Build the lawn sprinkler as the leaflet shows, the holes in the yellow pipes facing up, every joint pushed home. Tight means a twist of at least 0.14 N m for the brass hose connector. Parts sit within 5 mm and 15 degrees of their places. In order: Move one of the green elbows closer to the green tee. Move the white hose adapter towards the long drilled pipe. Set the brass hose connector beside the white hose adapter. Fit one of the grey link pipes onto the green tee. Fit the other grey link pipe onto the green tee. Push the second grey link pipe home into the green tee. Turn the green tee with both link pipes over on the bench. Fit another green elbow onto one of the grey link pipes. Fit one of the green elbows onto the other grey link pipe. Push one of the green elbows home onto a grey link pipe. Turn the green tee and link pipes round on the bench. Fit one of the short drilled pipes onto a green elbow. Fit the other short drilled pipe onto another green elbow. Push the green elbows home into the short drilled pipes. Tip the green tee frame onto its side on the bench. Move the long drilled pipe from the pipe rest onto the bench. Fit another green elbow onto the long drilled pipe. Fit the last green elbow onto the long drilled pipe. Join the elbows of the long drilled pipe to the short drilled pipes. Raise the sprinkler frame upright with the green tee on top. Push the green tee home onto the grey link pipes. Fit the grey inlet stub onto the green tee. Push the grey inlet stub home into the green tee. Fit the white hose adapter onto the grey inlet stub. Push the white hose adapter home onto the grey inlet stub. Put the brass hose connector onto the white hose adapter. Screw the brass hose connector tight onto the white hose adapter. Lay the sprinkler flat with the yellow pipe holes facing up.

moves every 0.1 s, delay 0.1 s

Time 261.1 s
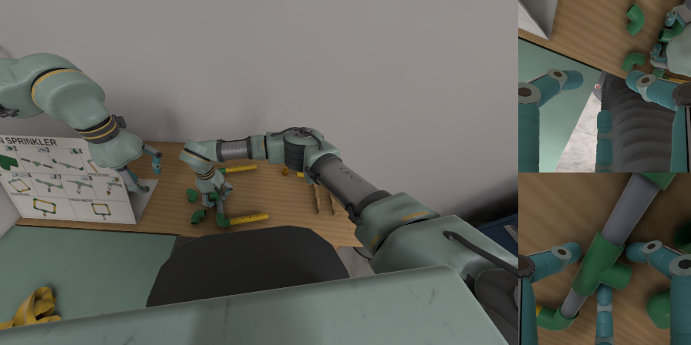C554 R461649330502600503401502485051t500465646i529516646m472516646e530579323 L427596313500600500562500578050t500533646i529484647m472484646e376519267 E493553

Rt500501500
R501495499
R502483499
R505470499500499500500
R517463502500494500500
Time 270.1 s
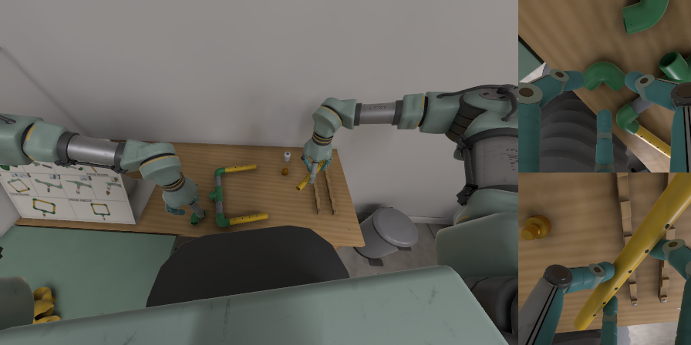C554 R549633350499600499577500437057t500503640i542531647m458533646e606550317 L446635310500600500511500599047t500532647i527484647m473484646e387543292 E493553

R484498494500474500500
R484499494499474500500
R483499494499474500500
R483498494499475501500
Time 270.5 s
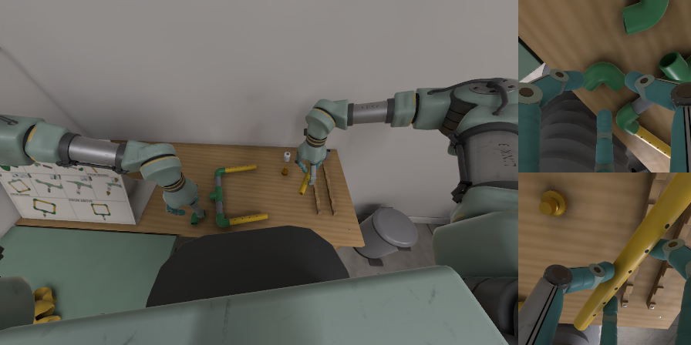C554 R544633349500600499592500461057t500503640i542531647m458533646e602548319 L446636310500600500511500599047t500532647i527484647m473484646e387544292 E493553

R484498494500475501500
R484498494500474501500
R484499494500474500500
R483499495500474500500
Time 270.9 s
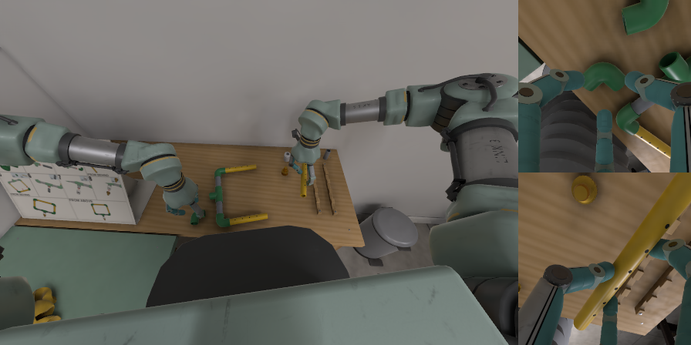C554 R539633347500600498599500488057t500503640i542531647m458533646e598547321 L446636310500600500511500599047t500532647i527484647m473484646e387544292 E493553

R483498495500474500500
R484498495500474501500
R484498494500474501500
R484498494500474501500
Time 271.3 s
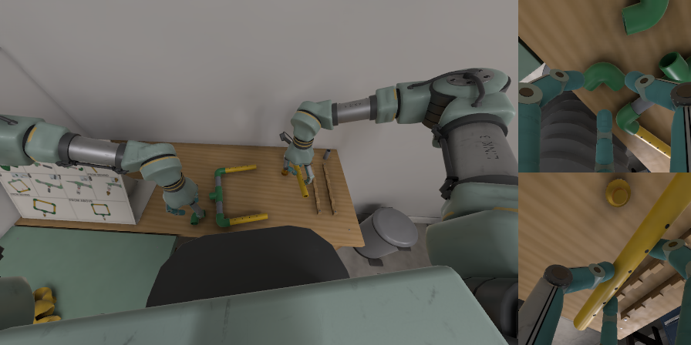C554 R535633346500600498599500513057t500503640i542531647m458533646e595546323 L446636310500600500511500599047t500532647i527484647m473484646e387544292 E493553

R484498494500474500500
R484498494500474500500
R484499494500474500500
R484499494500474501500
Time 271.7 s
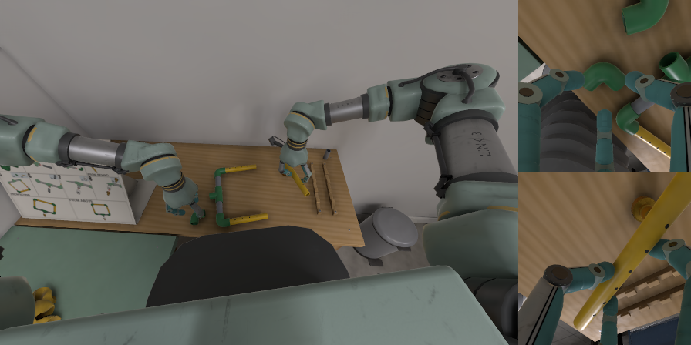C554 R530633344500600498592501540057t500503640i542531647m458533646e590545324 L446636310500600500511500599047t500532647i527484647m473484646e387544292 E493553

R484499494500474501500
R484498494499474501500
R484498494499474501500
R484498494500474501500
